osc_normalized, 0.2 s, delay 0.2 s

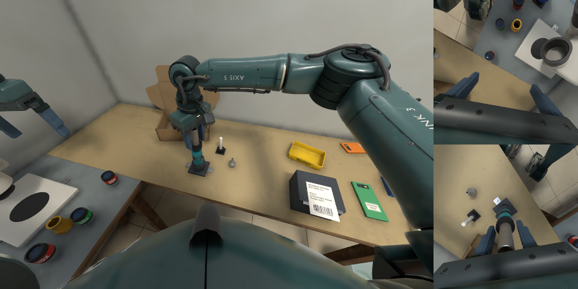R 449 49 152, -1 1 -100, -72 69 2, 45. L 408 431 243, 0 0 -100, 0 100 0, 110. Base. Head -3 46. Camera 110 -4 480, 70 -3 -72, -5 -100 0

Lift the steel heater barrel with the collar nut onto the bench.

[0.000, 0.002, 0.003, 0.000, 0.004, -0.010, 0.18, 0.000, 0.000, 0.000, 0.000, 0.000, 0.000, -1.00, 0.000, 0.000, 0.000, 0.000, 0.000]
